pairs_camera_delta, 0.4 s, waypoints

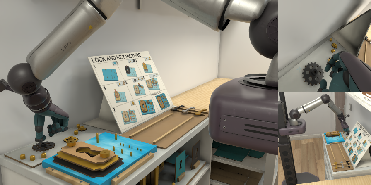R -273 142 794, -10 97 24, 31 -20 93, 11, tips 17 28 106, 18 65 108, 6 43 74, -10 40 67, -21 39 60. Base. Camera 346, 0 -98 -22

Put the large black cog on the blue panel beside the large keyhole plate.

position x=-18 y=+9 z=+16 rotation rx=+0.5 ry=-10.2 rz=-0.3 grip=+1 thumb thumb_x=+0 thumb_y=+0 thumb_z=+0 index index_x=+0 index_y=+0 index_z=+0 middle middle_x=+0 middle_y=+0 middle_z=+0 ring ring_x=+0 ring_y=+0 ring_z=+0 little little_x=+0 little_y=+0 little_z=-1 | base forward=+0 left=+0 turn_left=+0.0
